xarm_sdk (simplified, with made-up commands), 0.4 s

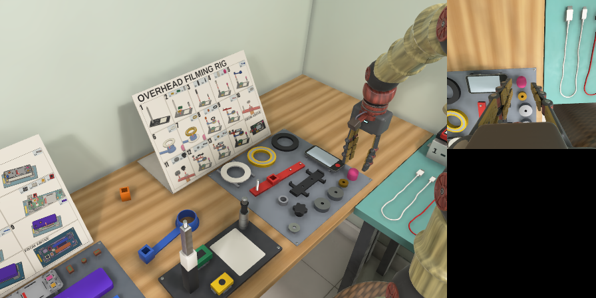R 378 -402 71, 0 0 -100, -100 0 0, 45. Base. Camera 32 440 795, 57 -52 -64, -67 -74 0
arm.set_servo_cartesian([378.4, -401.9, 71.3, -179.9, 0.0, -90.1])
arm.set_gripper_position(290)
base.move(0.0, 0.0, 0.0)

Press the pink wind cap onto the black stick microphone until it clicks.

arm.set_servo_cartesian([378.8, -399.2, 30.6, -179.9, 0.1, -90.1])
base.move(-0.2, 0.0, 0.0)
